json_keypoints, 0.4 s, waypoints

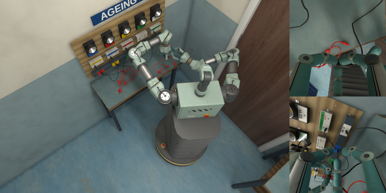R 549 75 950, 72 69 0, -13 14 -98, 22, tips 0 -19 147, 16 9 146, -16 9 146. L 502 162 942, 0 0 -100, 64 -77 0, 9, tips 0 12 131, 9 -3 131, -14 -7 133. Base. Camera -546 346 2298, 45 0 -89, -6 -100 -3
{"right": {"points": [462.4, -8.1, 949.5, 551.4, 72.4, 970.3, 545.9, 78.2, 929.2], "thumb": [0.0, -19.1, 146.8], "index": [16.4, 9.3, 146.4], "middle": [-16.5, 9.1, 146.2]}, "left": {"points": [502.2, 162.2, 1062.2, 511.2, 151.4, 942.2, 492.8, 173.5, 942.3], "thumb": [0.0, 11.8, 131.5], "index": [9.3, -3.1, 130.8], "middle": [-13.8, -7.2, 132.9]}, "base": [0.0, 0.0, 0.000]}

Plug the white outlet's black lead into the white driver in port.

{"right": {"points": [447.3, -28.9, 959.8, 533.2, 54.9, 980.6, 525.8, 62.1, 940.0], "thumb": [0.0, -19.3, 147.0], "index": [16.6, 9.3, 146.4], "middle": [-16.5, 9.2, 146.2]}, "left": {"points": [560.1, 137.2, 1071.7, 560.3, 127.7, 951.6, 559.8, 147.7, 951.7], "thumb": [0.0, 9.0, 129.7], "index": [3.5, -2.3, 127.8], "middle": [-5.2, -2.8, 128.1]}}
